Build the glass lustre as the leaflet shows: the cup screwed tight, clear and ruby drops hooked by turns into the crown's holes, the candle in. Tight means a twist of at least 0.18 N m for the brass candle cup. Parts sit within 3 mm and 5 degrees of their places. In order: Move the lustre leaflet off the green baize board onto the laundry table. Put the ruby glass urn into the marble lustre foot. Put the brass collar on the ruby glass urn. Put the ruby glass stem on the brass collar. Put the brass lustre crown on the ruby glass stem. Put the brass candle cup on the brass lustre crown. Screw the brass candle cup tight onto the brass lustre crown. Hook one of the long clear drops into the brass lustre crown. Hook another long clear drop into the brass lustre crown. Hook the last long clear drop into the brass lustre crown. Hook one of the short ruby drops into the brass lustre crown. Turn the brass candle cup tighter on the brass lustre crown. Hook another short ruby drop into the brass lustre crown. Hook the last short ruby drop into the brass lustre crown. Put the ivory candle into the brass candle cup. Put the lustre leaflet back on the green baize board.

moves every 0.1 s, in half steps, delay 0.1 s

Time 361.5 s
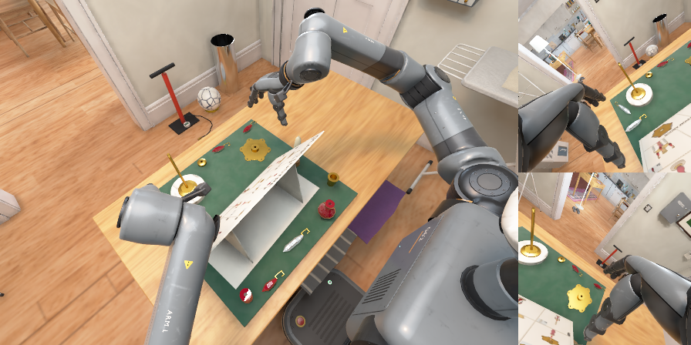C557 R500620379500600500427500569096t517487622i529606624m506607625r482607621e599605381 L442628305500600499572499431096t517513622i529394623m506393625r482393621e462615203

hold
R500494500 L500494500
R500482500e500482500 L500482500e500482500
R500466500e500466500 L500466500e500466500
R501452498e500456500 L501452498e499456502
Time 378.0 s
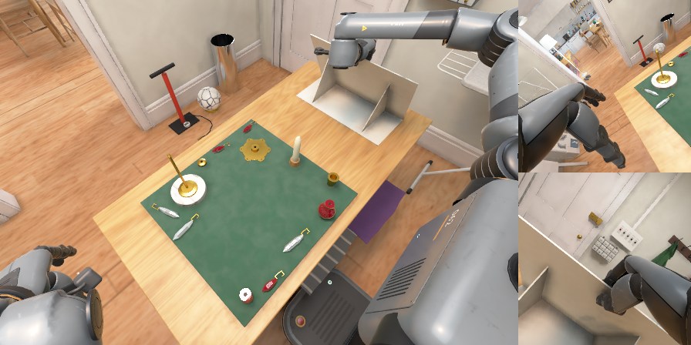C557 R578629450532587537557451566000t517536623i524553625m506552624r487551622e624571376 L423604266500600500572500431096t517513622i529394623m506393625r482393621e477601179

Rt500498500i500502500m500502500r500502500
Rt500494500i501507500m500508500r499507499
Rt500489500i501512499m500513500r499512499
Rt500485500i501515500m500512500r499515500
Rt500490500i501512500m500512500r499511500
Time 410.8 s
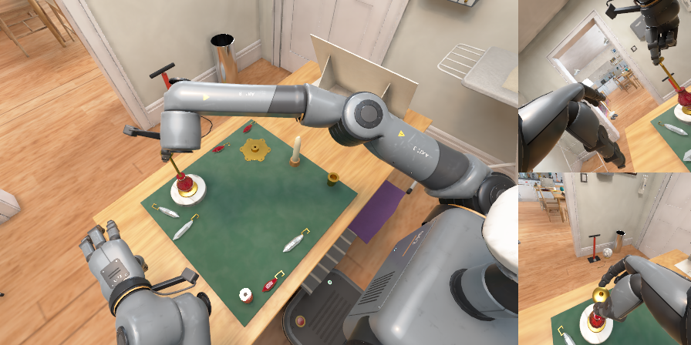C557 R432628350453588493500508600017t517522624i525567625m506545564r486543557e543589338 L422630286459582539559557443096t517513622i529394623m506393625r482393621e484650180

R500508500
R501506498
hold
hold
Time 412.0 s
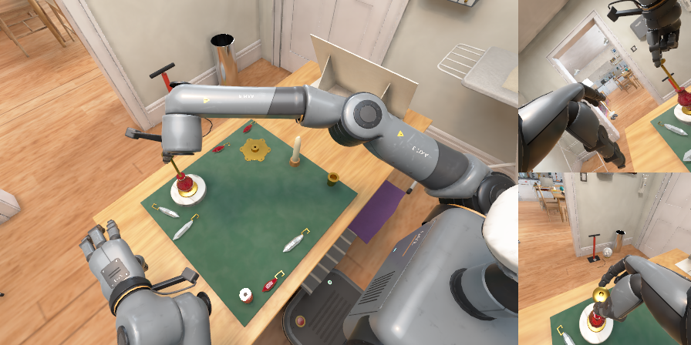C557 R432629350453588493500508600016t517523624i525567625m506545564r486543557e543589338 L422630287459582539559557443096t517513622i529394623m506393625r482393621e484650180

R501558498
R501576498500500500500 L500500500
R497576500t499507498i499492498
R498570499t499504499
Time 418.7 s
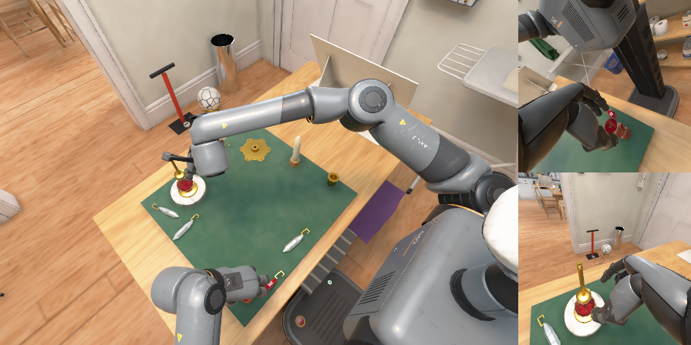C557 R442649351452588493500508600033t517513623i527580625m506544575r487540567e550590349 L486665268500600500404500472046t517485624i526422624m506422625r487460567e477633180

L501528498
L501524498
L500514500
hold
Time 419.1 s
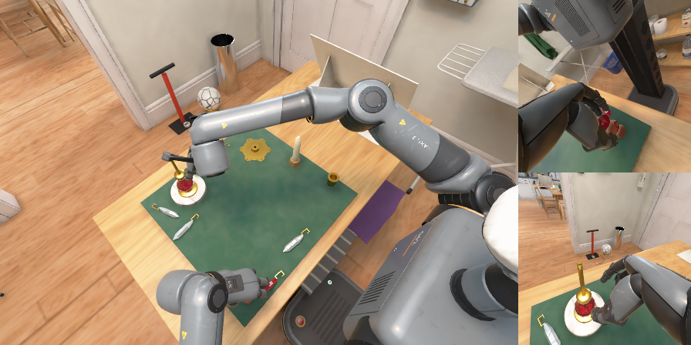C557 R442649350452588493500508600033t517513623i527580625m506544575r487540567e550590349 L486671268500600499404500472046t517485624i526422624m506422625r487460567e478635180

hold
Lt500497500i500502500m500503500
Lt500495500i500505500m500505500
Lt500495500m500505500
Lt500495500i500504500m500505500
Lt500495500i500504500m500505500
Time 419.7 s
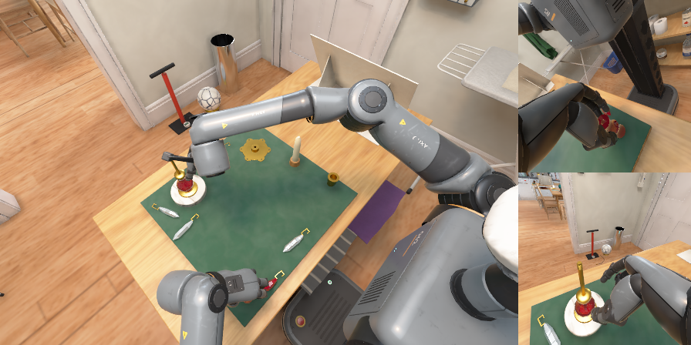C557 R442649351452588493500508600033t517513623i527580625m506544575r487540567e550590349 L486671268500600499404500472038t517481624i526426624m506427625r487460567e478635179

Lt500496500i500504500m500505500
Lt500495500i500504500m500505500
Lt500495500i500504500m500505500
Lt500495500i500504500m500505500
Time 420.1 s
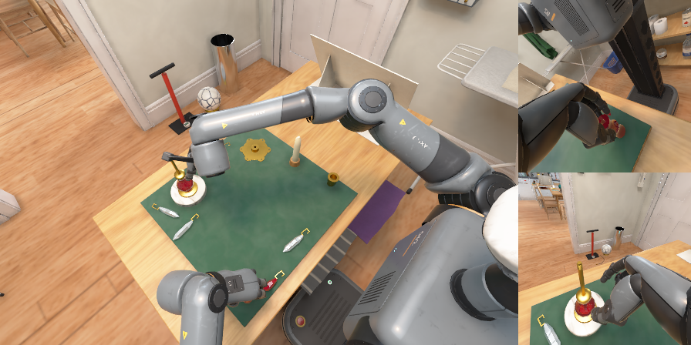C557 R442649351452588493500508600033t517513623i527580625m506544575r487540567e550590349 L486671268500600499404500472028t517476624i526431624m506433625r487460567e478635179

Lt500495500i500504500m500505500
Lt500495500i500504500m500505500
Lt500500499i500504500m500500499
Li500504500m500500499
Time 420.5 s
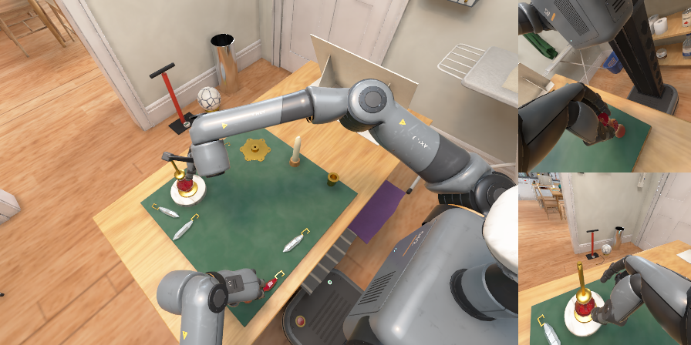C557 R442649350452588493500508600033t517513623i527580625m506544575r487540567e550590349 L486671268500600499404500472018t517471624i525436624m506438625r487460567e478635179

Li500505500
Lt500494499i500500499m500503499
Lt501487498i500502499m500505499r500500497
Lt501483496i500504498m500507498
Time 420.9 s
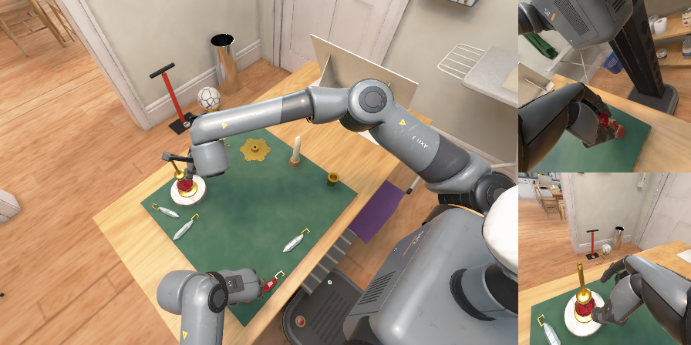C557 R442649350452588493500508600033t517513623i527580625m506544575r487540567e550590349 L486671268500600499404500472018t517473623i525439625m506438624r487460567e478635179

Lt501488497m500506498r500500497
Lt501490497r500500497
Lm500507497r500500497
Lr500500497
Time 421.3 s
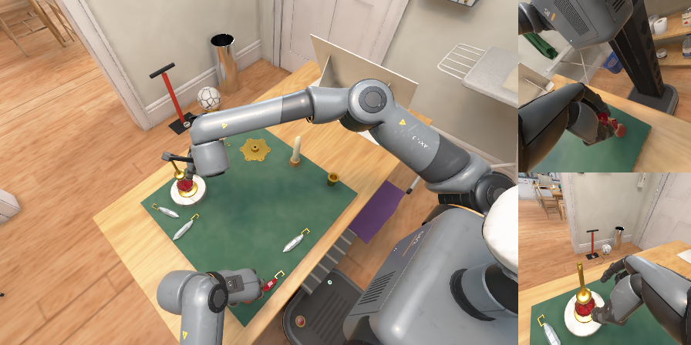C557 R442649351452588493500508600033t517513623i527580625m506544575r487540567e550590349 L486671268500600499404500472015t517469623i525438624m506438625r487460563e478635179

R503498502 L500496500
R514492505500496500500 L500484500r500500497
R531484508500492500500 L499468504500498500500
R556472515500486500500 L494448518497492500500
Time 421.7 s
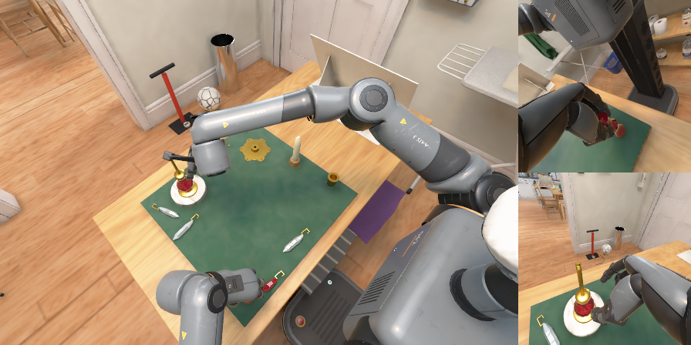C557 R443648351453588493499508600033t517513623i527580625m506544575r487540567e551590351 L486670268500600499404500472015t517470623i525438624m506438624r487460560e478635180

R575460522499482502500 L488430538497484500500t501489497r500499499
R593452527500476500500 L477418560496476502500t501487496i500506498m500507497
R607448529498472499500 L469412574496470502500t501486496m500508497r500499499
R613444531498472499500 L462412584498468503500t501485496i499507498r500499499
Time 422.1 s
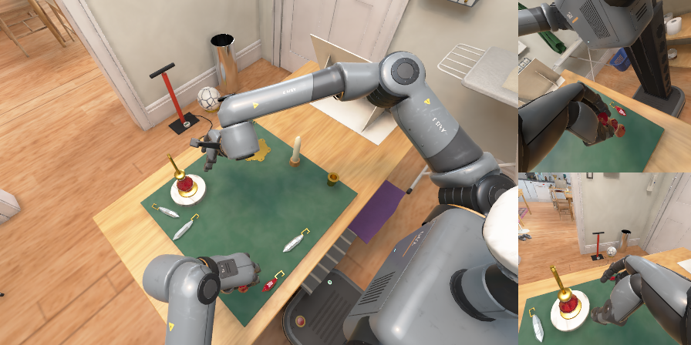C557 R458640355453587487486507599033t517513623i527580625m506544575r487540567e568582362 L483656275500600497408499461015t517469623i525438624m506438624r487459558e472630187

R611444530498472499500 L458416586498468503500r500499499
R599448526500474497500 L454420588500468503500r500499499
R585456522500478497500e607500512 L451424590500470503500
R563468515498482499500e581502504 L447430592500470503500
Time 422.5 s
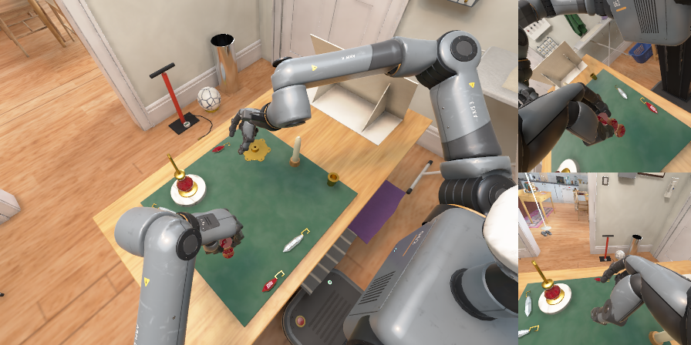C557 R482629361457587478467507594033t517513623i527580625m506544575r487540567e596580371 L474638294499600494420496441015t517469623i525438624m506438624r486458556e462625205

R541478512498488499500 L443434594503470502500
R520490507 L439440596503470502500
L434446596503468502500
L430454595503468502500
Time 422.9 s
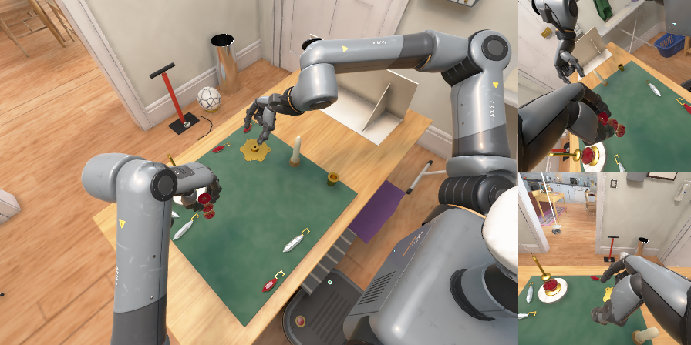C557 R491624363459587474459508591033t517513623i527580625m506544575r487540567e609580372 L462623314499600494435495424015t517469623i525438624m506438624r486458556e457619226

L429460597505468503500
L427468595506468502500
L424478593506466502500
L425492581506470502500t502486496m500509496e526464567
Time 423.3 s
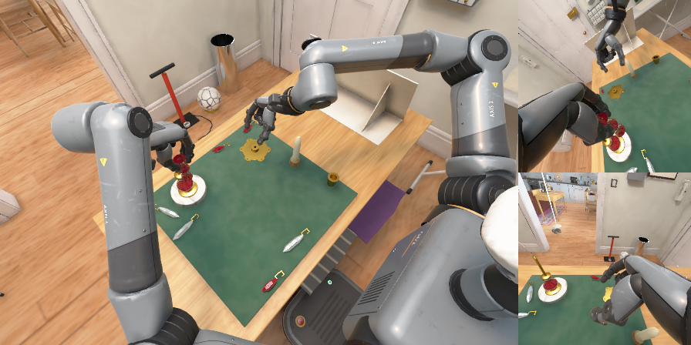C557 R491624363459588474459508591033t517513623i527580625m506544575r487540567e609580372 L447614335500600495455496411015t517469623i525438624m506438624r486458556e459611246

L432502567507474500500
L449506547506478502500
L467508528503486502500
L483506513503494502500
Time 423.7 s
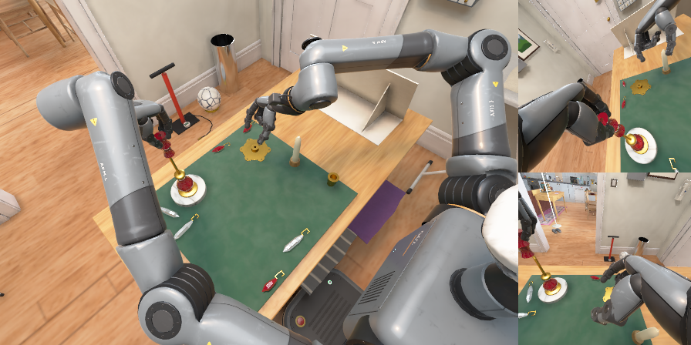C557 R491624363459588474459508591033t517513623i527580625m506544575r487540567e609580372 L434613350501600498474499404015t517469623i525439624m506438624r486458556e465604260

hold
hold
L498500499
hold
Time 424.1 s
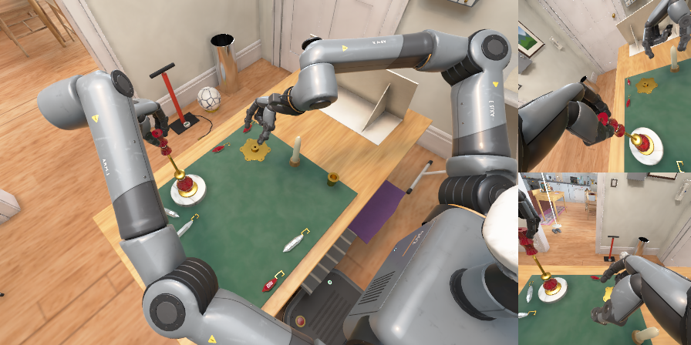C557 R491624363459588474459508591033t517513623i527580625m506544575r487540567e609580372 L432614352501600500476500403015t517469623i525439624m506438624r486458556e466604261

hold
hold
L501502498502500501500
L501506496504500501500
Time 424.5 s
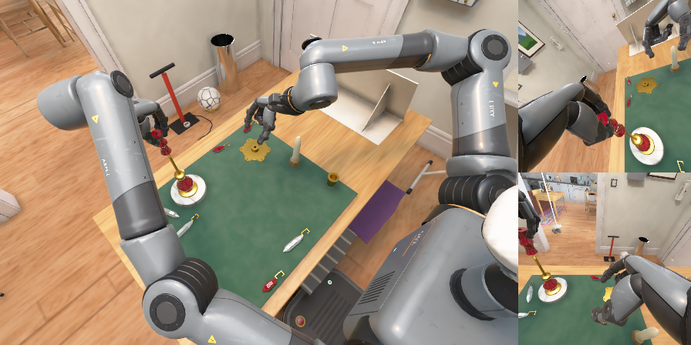C557 R491624363459588474459508591033t517513623i527580625m506544575r487540567e609580372 L431614352500600500476500403015t517469623i525439624m506438624r486458556e465604261

L502508494506500499500
L502506494
L502506497
L502504501
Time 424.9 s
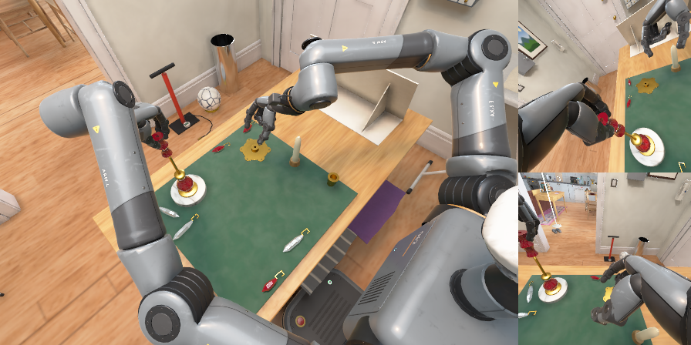C557 R491624363459588474459508591033t517513623i527580625m506544575r487540567e609580372 L432616351500600503476503403015t517469623i525439624m506438624r486458556e464607258

L500504500
L500504500
L501506498
L501508498
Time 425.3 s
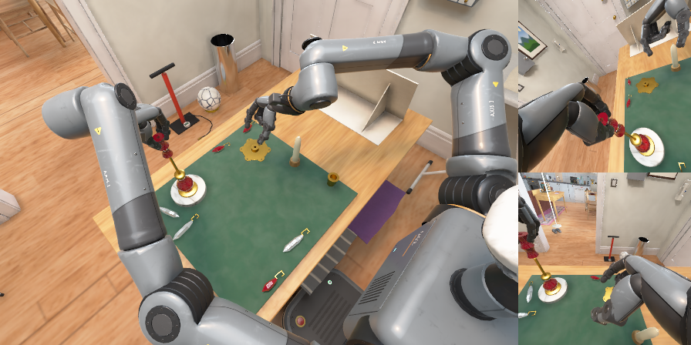C557 R491624363459588474459508591033t517513623i527580625m506544575r487540567e609580372 L432617351501600503476503403015t517469623i525439624m506438624r486458556e463608258

L500508500
L500506500
hold
hold
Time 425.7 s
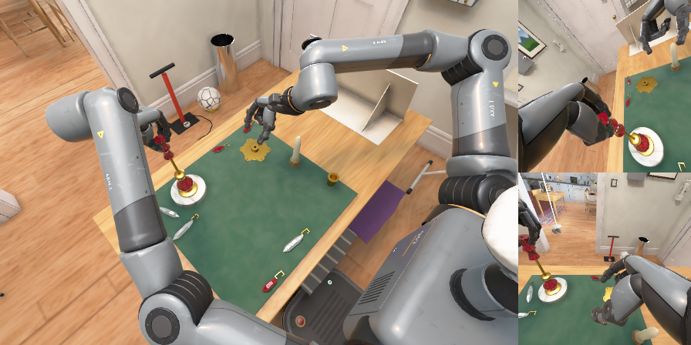C557 R491624363459588474459508591033t517513623i527580625m506544575r487540567e609580372 L432619351501600503476503403015t517469623i525439624m506438624r486458556e463609257

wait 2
L500514500
L500532500
L500550500
L500564500502500501500
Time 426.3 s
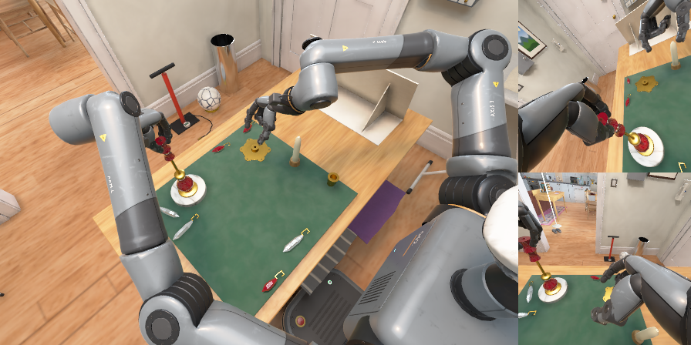C557 R492624363459588474459508591033t517513623i527580625m506544575r487540567e609580372 L432622351500600503476503403014t517469623i525439624m506439624r486458556e462611256

L498566499
L498562499
L500548500
L498550499t501485495i500505498m500507497e498518486
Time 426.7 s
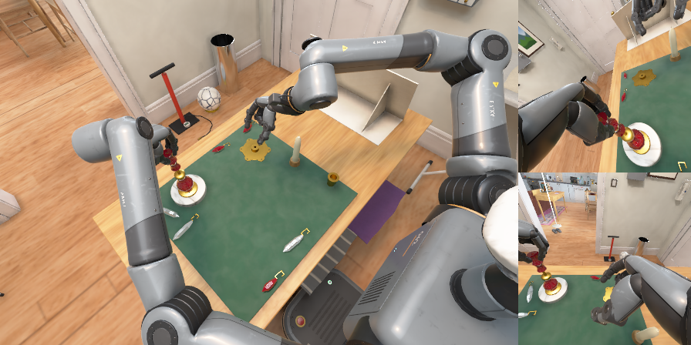C557 R491624363459588474459508591033t517513623i527580625m506544575r487540567e609580372 L432634351500600505476504403014t518469623i525439624m506439624r486458556e461619252

L496536502
L497516500t501489497i500504499m500506498
R502498497502498501500 L500506500500498500500t500496500i500502500m500502500
R503498500 Lt500501500i500500501m500499500
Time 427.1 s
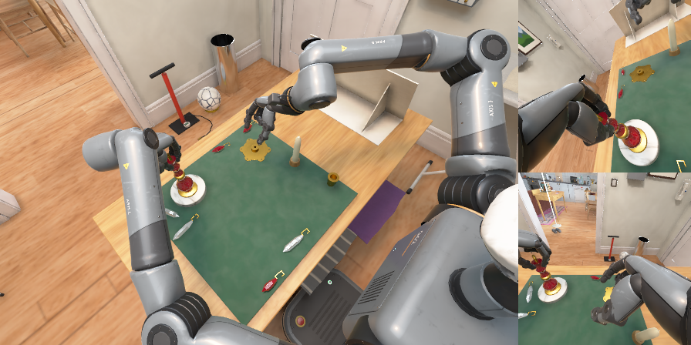C557 R491624363459588474459508591033t517513623i527580625m506544575r487540567e609580372 L432641351500600504476503403014t518469623i525439624m506438624r486458556e460622250

R500500503500500500500 Lt500502500i500499500m500499500
Li500498499m500498499
R498500499 Lt500502500m500497500
Lt499505500i501494500m500494500r500501502
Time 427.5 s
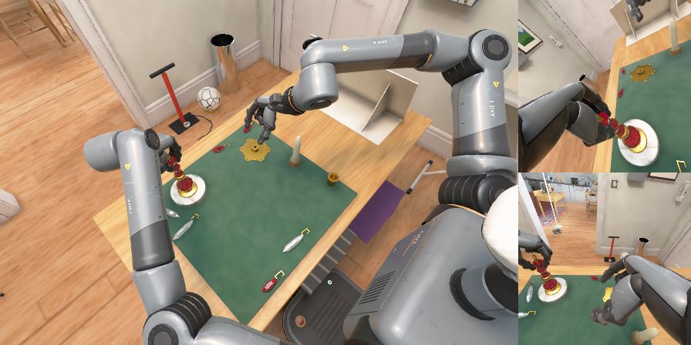C557 R491624363459588474458508590033t517513623i527580625m506544575r487540567e609580372 L431642351500600503477503403019t518472624i525437624m506437624r486458556e460622250

Lt499507500i501493501m500493501r500501505
Lt499505500r500502507
Lt500502500i500497500m500497500r500502506
Lr500501505
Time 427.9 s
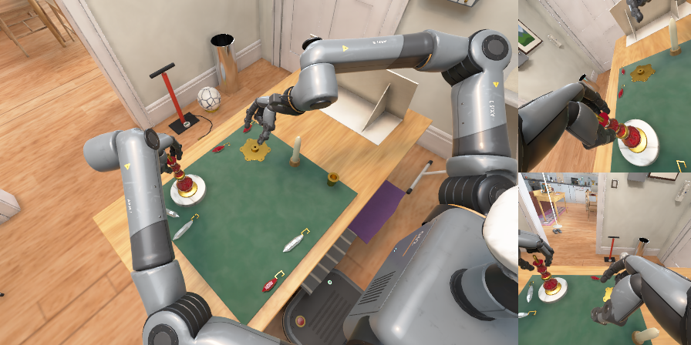C557 R491624363459588474458507591033t517513623i527580625m506544575r487540567e609580372 L432642351500600503477503403032t517478624i526430625m506430625r487459561e461622251

Li500499500
Lr500500502
hold
hold
R505484506 L501482498t500505500i501495500m500495500
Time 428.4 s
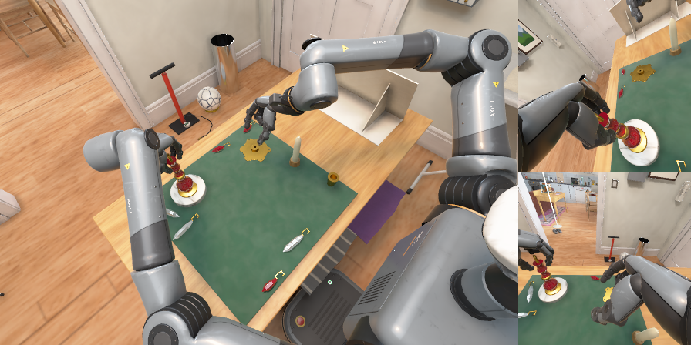C557 R491624363459588474458507590033t517513623i527580625m506544575r487540567e609580372 L432642351500600503477503403033t517478624i526429625m506429625r487460566e460622251

R512464511 L501464498t500503500i500497500m500497500
R519440518 L504444498497498500500t500507500i501494500m500493500
R524420525 L514432500493494500500
R531400532 L543424506481482499500
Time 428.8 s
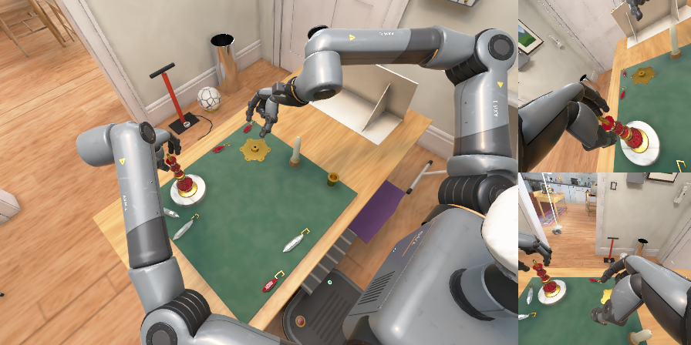C557 R493617365459588474458507591033t517513623i527580625m506544575r487540567e612579371 L432635351500600503477503403041t517482624i526425625m506424625r487460566e461618252

R534388534 L573428515471472499500m500499500
R533394533 L600458532477478501500i500499500
R528408530e507482487 L613494549487488501500
R518434523 L605534560496498499500e515512530
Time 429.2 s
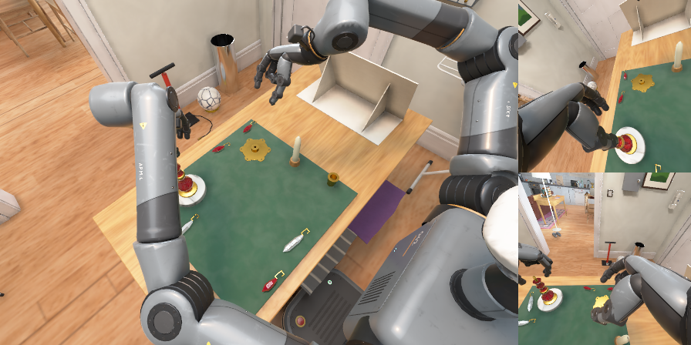C557 R500594372459587474458507590033t517513623i527580625m506544575r487540567e616577370 L446621354501599487492487401048t517486624i526422625m506421625r487460566e464609259

R511456513 L591560565503506500500e514524529
R505480506 L579578569506508499500
R500494503 L572586571508508499500
L565590571510510500500
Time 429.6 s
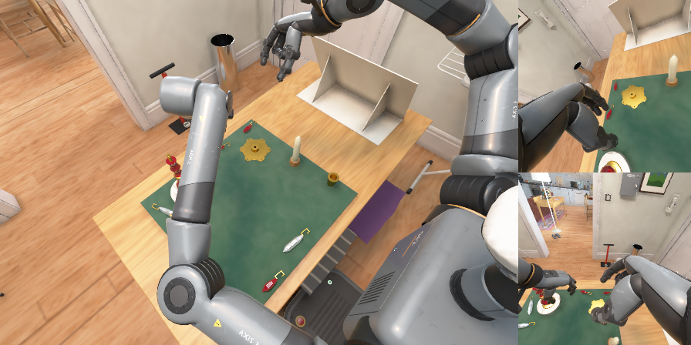C557 R504584376459588474458507590033t517513623i527580625m506544575r487540567e617575368 L467633367501599487491487401049t517486624i526421625m506421625r487460566e467614266

L559596572510512500500
L552598572510512500500
L548598571512510501500
L542592565512508501500
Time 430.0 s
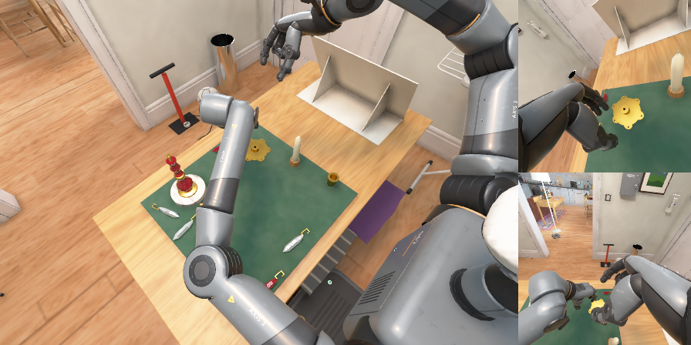C557 R503584376459588474458507590033t517513623i527580625m506544575r487540567e616575368 L480653383500600493483493402049t517486624i526421625m506421625r487460566e474624275

L534580556509508501500
L523558541507506500500
L514538525506504499500
L505518511
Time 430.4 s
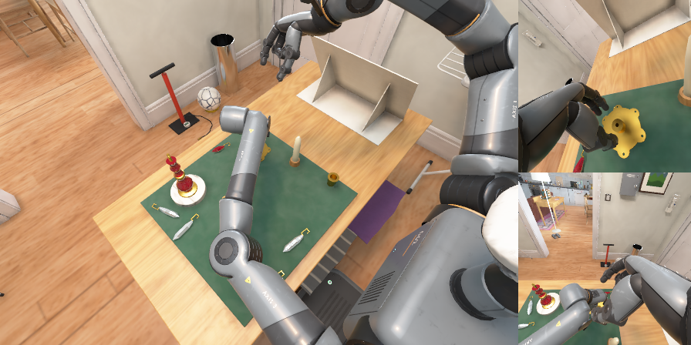C557 R503584376459588474458507590033t517513623i527580625m506544575r487540567e616575368 L488670395500600499477499403049t517486624i526421625m506421625r487460566e483630284

L500506503
L498500499502500501500
hold
hold
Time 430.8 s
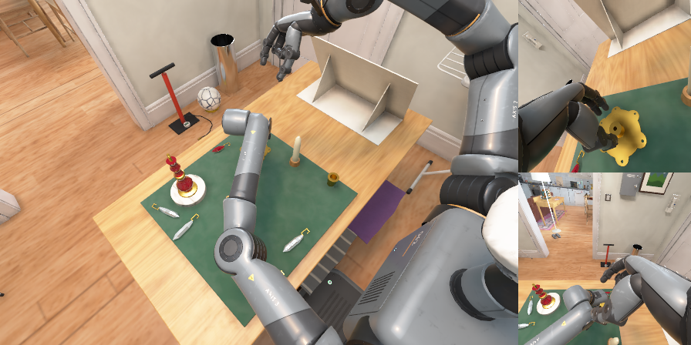C557 R503584376459588474458507590033t517513623i527580625m506544575r487540567e616575368 L489672397500600500476500403049t517486624i526421625m506421625r487460566e484631284

hold
L500512500
L500526500
L500534500499500502500
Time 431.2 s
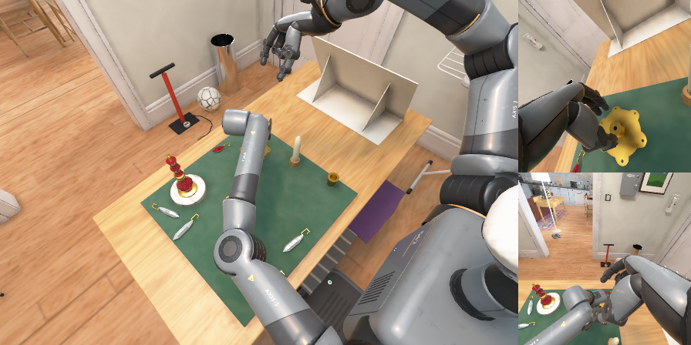C557 R503584376459588474458507590033t517513623i527580625m506544575r487540567e616575368 L489673397500600500476500403049t517486624i526421625m506421625r487460566e484632284

L497534500e503506500
L498530499
L498524499
L501516498
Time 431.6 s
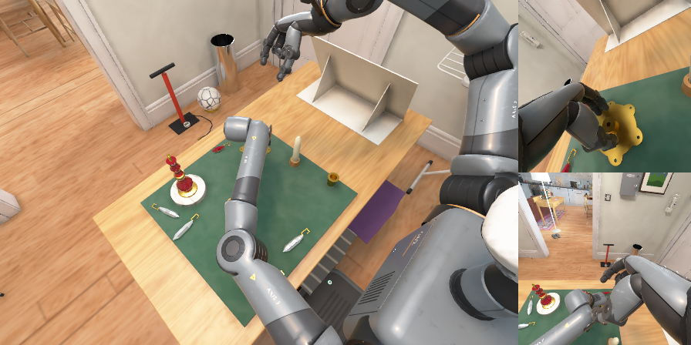C557 R503584376459588474458508590033t517513623i527580625m506544575r487540567e616575368 L489680397499600500476500403049t517486624i526421625m506421625r487460566e485634284

hold
hold
Lt500497500i500503500m500503500
Lt500495500i500505500m500505500
Lm500505500
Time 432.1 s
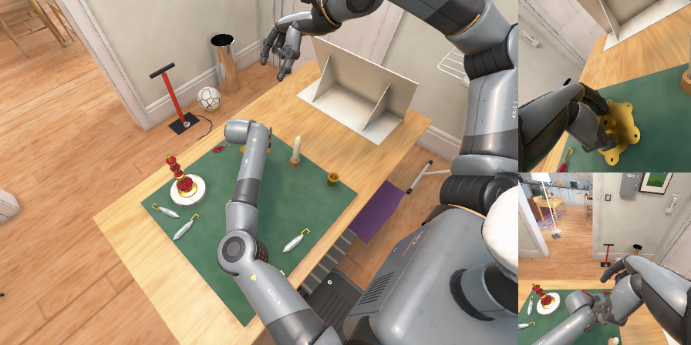C557 R503584376459588474458507590033t517513623i527580625m506544575r487540567e616575368 L489682397499600500476500403048t517486624i526422625m506421625r487460566e485635284

Lt500495500i500505500m500505500
Lt500496500i500505500m500505500
Lt500495500i500505500m500505500
Li500505500m500505500
